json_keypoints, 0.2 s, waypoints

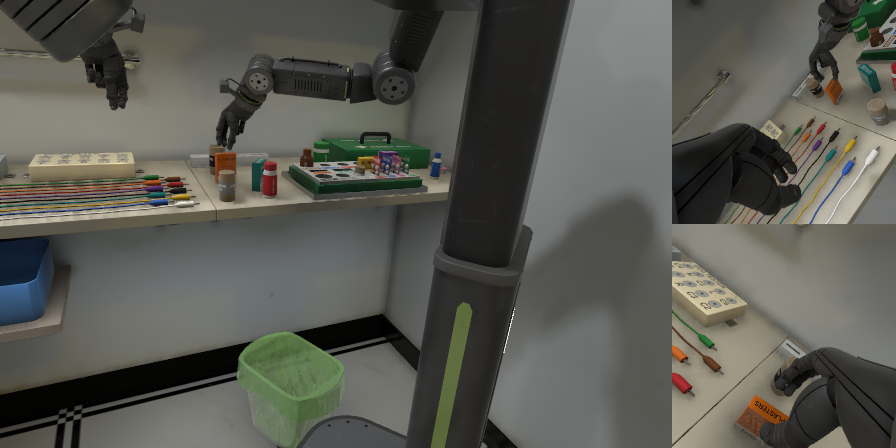R 555 -208 900, 9 18 -98, 88 -48 -1, 37, tips 13 14 104, 20 63 106, 6 64 106, -8 34 55, -18 33 50. L 539 98 1013, 0 0 -100, -64 77 0, 9, tips 13 -28 104, 20 -50 105, 5 -50 105, -8 -34 55, -18 -33 50. Base. Camera -168 627 1107, 41 -84 -35, -89 -46 7
{"right": {"points": [544.2, -230.3, 1017.6, 530.4, -194.6, 900.4, 580.4, -221.7, 900.0], "thumb": [12.7, 14.3, 104.5], "index": [19.8, 63.4, 105.5], "middle": [5.5, 64.2, 105.5], "ring": [-8.3, 33.6, 55.4], "little": [-18.3, 33.2, 49.5]}, "left": {"points": [539.1, 98.4, 1132.8, 529.7, 109.4, 1012.8, 548.6, 86.9, 1012.8], "thumb": [12.7, -28.4, 104.3], "index": [20.4, -50.3, 105.2], "middle": [5.2, -50.4, 105.5], "ring": [-8.3, -34.1, 55.3], "little": [-18.1, -33.0, 49.9]}, "base": [0.0, 0.0, 0.000]}

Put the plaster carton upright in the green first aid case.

{"right": {"points": [543.6, -230.5, 990.7, 540.2, -200.0, 873.4, 571.0, -216.4, 873.4], "thumb": [12.7, 25.4, 104.5], "index": [19.8, 50.4, 105.5], "middle": [5.5, 51.2, 105.5], "ring": [-8.4, 34.0, 55.2], "little": [-18.1, 33.2, 49.6]}, "left": {"points": [538.9, 98.4, 1132.9, 529.5, 109.5, 1012.9, 548.5, 86.9, 1012.9], "thumb": [12.9, -28.5, 104.3], "index": [20.4, -50.3, 105.1], "middle": [4.5, -51.0, 105.5], "little": [-17.9, -33.0, 50.0]}}
